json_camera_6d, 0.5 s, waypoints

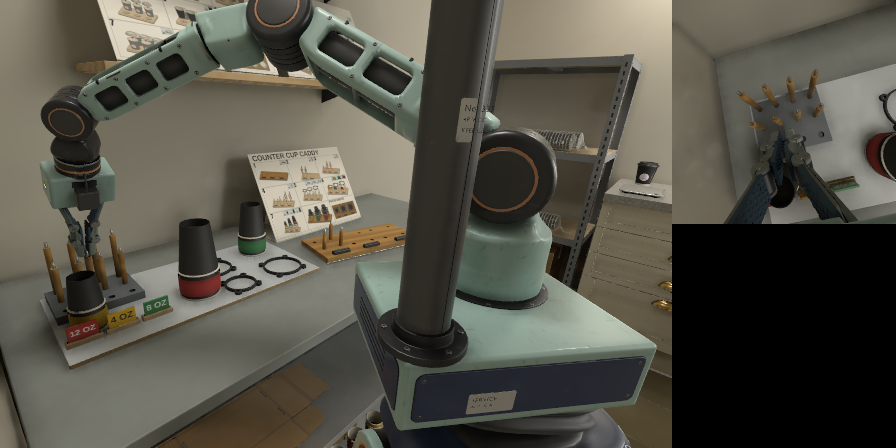R -495 42 712, -33 76 56, 70 -21 69, 4. Camera 445, 4 -94 -33
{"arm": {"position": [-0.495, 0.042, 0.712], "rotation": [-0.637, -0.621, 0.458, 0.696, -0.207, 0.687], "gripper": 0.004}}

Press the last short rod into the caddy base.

{"arm": {"position": [-0.352, -0.025, 0.832], "rotation": [-0.645, -0.612, 0.457, 0.690, -0.210, 0.693], "gripper": 0.000}}
